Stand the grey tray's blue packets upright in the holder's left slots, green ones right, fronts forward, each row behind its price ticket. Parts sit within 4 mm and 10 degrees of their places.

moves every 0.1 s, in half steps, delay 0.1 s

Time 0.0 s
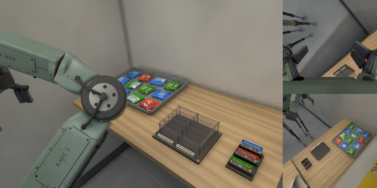C532 R393575360498600503508497600120e472555337

hold
R499500498
R497500493498496501500
R494498485495488504500
R489496474490480508500
R485496463487472512500
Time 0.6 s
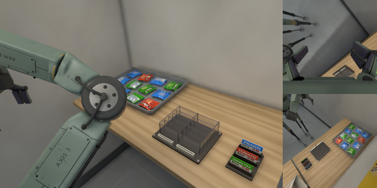C532 R392574358496600501504499600120e472556338

R484492450484462515500e499526520
R484488440482454518500e499532524
R489484431479448522500e499540529
R494480422476440525500e495546535
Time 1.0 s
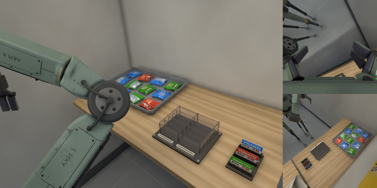C532 R389573349487599489478508597120e472561342

R504474414473432528500e493550535
R516468407472424533500e488558539
R532464405472418537500e484564541
R550462406470412543500e481572542
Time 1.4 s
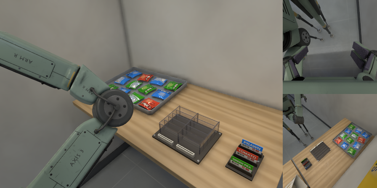C532 R390567331479591464434514574120e470571349

R569458414468408548500e474576543
R590458420465402553500e468584543
R609462434467400557500e463588541
R630468447466398559500e458592539
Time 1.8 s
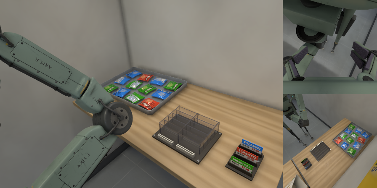C532 R403559313485574434401494516120e466587358

R644476465465402557500e455586531
R656486480464404556500e450584527
R667496490467408552500e449578523
R672504493472414544500e453556517
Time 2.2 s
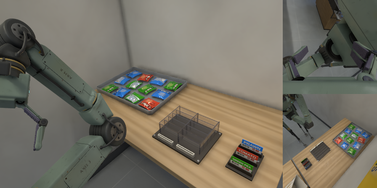C532 R433554304511554417425450457120e457605365

R679512483482424531500e460538514
R674516466497444514500e472508511
R659522444513466499500e486478508
R643528427525482488500e496458506
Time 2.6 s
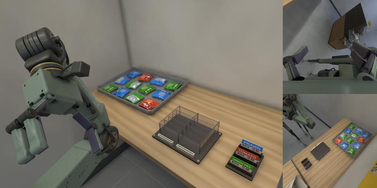C532 R473556298542552426470431434120e450611368

R625538419532494483500e503450503
R617550416536502481500e508442499
R608564419537508480500e507442497
R598576428537510480500e505444496
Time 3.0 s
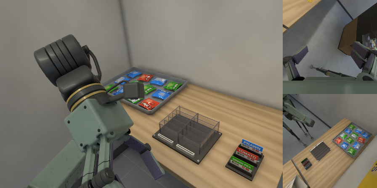C532 R496564283549561438467448421120e451602368

R586582441536512481500e500446496
R581586454534514482500e492444497
R573590468532514483500e483446500
R562586483526514485500e472448505
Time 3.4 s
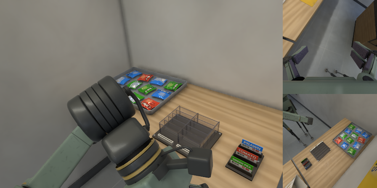C532 R515581270552570451455474414120e451590367

R555580497519516488500e465448504
R550574512513514488500e455450505
R545566527506510489500e450454505
R539560538504506490500e448456504
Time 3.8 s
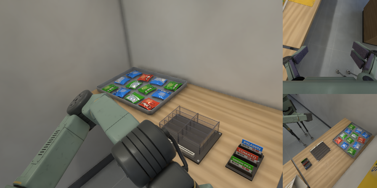C532 R527598269554572456445491417120e445580367

R534550547501502491500e451460501
R530540548499500492500e455466501
R527534551499498492500e457468500
R520530550501498491500e462474498
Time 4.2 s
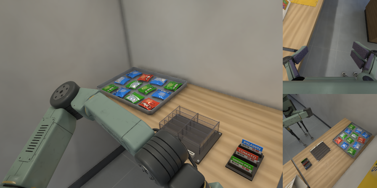C532 R535609277557569456443496418120e435571368

R518526549501496491500e466474496
R513520542500496494500e472478496
R510514535500496496500e479482496
R506510526500498496500e482490499
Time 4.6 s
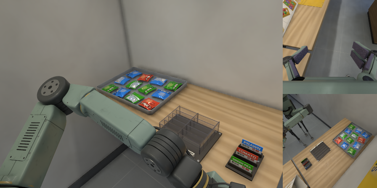C532 R539614287562566457444499417120e428566368

R505506517e490492497
R502504510e495494498
R502500504500498500500e499496498
R500500500
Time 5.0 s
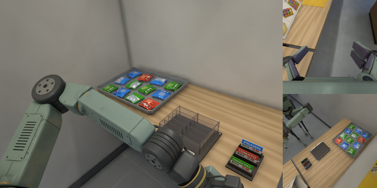C532 R540616291564564458445500417120e426565367

hold
hold
B501501500
B503503499
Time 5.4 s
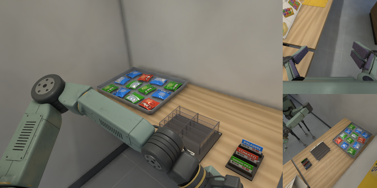C532 R540616291564564458446500416120e426565367

B506507498
B509511497
B512515496
B516519495
